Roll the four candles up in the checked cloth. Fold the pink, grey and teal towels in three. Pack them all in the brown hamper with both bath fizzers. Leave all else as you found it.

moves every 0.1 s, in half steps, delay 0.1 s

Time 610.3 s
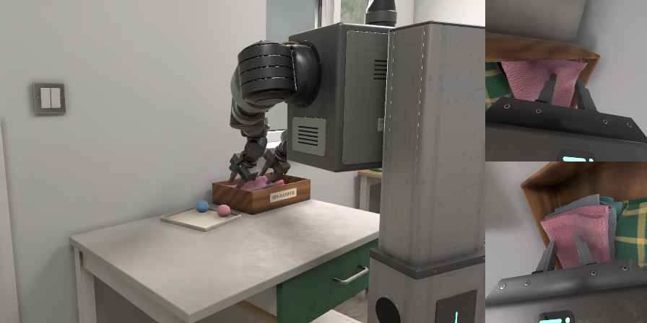C509 R521580665456578545554563444037e593515587 L490580634462577551446437555036e504506541

Re488480502
Re493482501
hold
R501492498e506484507 L500492500
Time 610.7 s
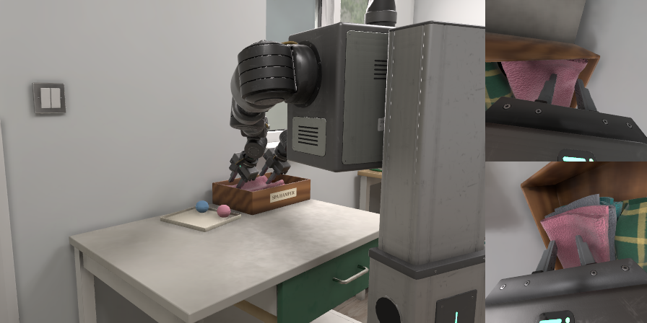C509 R521580665456578545555563444037e591511587 L490580634462577551446437555036e504506541

R501480496 L501482498
R505464493499500497500 L505466493497500497500
R511454489497500497500 L509454489495500496500
R520444482493500495500 L513444477493500495500
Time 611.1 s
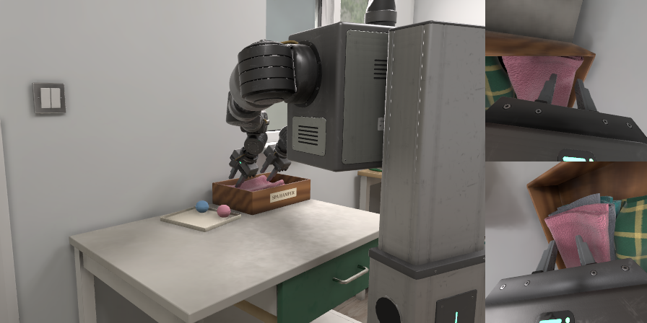C509 R522575664457579545555562444037e594507590 L491575633463578550445438556036e502503541

R535448471490504494500 L516444461493500495500
R553450459485508494500 L519440441491498494500e436450493
R572454445479514494500 L521440416490498494500e432452488
R586464437475518492500e574476519 L520448402488498493500e438450488
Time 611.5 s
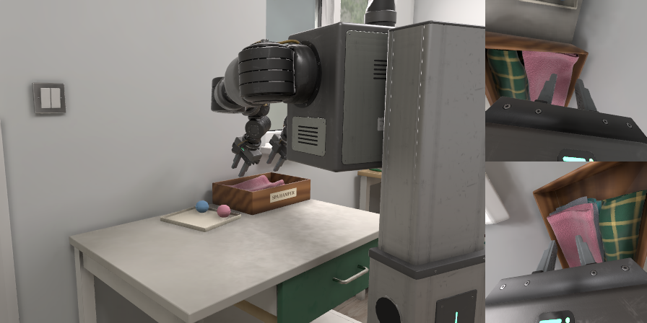C509 R530564657462584540555555437037e606502595 L494563624466582546442443559036e491494540

R588476436475520492500e565480515 L516458401487498495500e448448485
R586490437476522490500e558480511 L511472403489496496500e457456485
R582500440477522488500e550474509 L509482409489496496500e462454487
R582504442477524488500e545478505 L507486412489498496500e470444484
